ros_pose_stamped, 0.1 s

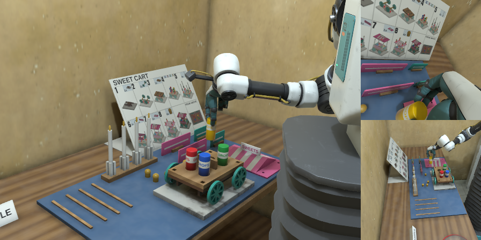R 338 -489 183, 0 0 -100, 26 -96 0, 25, tips 15 26 124, 24 66 125, 6 66 125, -10 42 56, -22 41 51. Base. Camera 219 711 617, 17 -92 -34, -98 -20 3
pose: {position: {x: 0.3379, y: -0.4888, z: 0.1833}, orientation: {x: 0.991, y: 0.133, z: -0.001, w: 0.002}}
gripper: {position: 0.0250}
thumb: {thumb_x: 0.0154, thumb_y: 0.0261, thumb_z: 0.1240}
index: {index_x: 0.0235, index_y: 0.0661, index_z: 0.1251}
middle: {middle_x: 0.0060, middle_y: 0.0662, middle_z: 0.1252}
ring: {ring_x: -0.0104, ring_y: 0.0420, ring_z: 0.0563}
little: {little_x: -0.0218, little_y: 0.0414, little_z: 0.0508}
base: {forward: 0.0000, left: 0.0000, turn_left: 0.000}

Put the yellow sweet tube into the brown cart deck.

pose: {position: {x: 0.3284, y: -0.4312, z: 0.1871}, orientation: {x: 0.991, y: 0.133, z: -0.003, w: -0.001}}
gripper: {position: 0.0101}
thumb: {thumb_x: 0.0162, thumb_y: 0.0375, thumb_z: 0.1215}
index: {index_x: 0.0228, index_y: 0.0605, index_z: 0.1242}
middle: {middle_x: 0.0057, middle_y: 0.0598, middle_z: 0.1232}
ring: {ring_x: -0.0106, ring_y: 0.0422, ring_z: 0.0561}
little: {little_x: -0.0214, little_y: 0.0414, little_z: 0.0507}
base: {forward: -0.0001, left: 0.0000, turn_left: 0.000}
